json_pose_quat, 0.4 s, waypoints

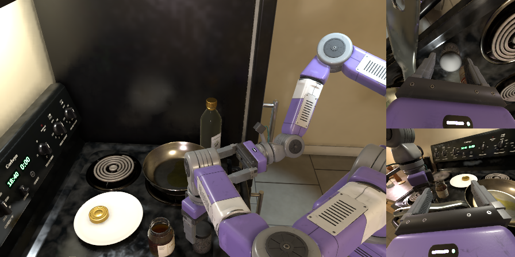R 389 275 168, 34 94 -8, 94 -34 0, 94. L 320 403 78, 0 0 -100, -4 100 0, 70. Camera -84 773 786, 62 -53 -58, -65 -76 -1
{"right": {"position": [0.389, 0.275, 0.168], "rotation": [0.388, -0.603, -0.423, -0.555], "gripper": 0.094}, "left": {"position": [0.320, 0.403, 0.078], "rotation": [0.000, 0.018, -1.000, 0.002], "gripper": 0.070}}

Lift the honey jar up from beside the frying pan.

{"left": {"position": [0.320, 0.404, 0.086], "rotation": [-0.003, 0.033, -0.999, 0.002]}}
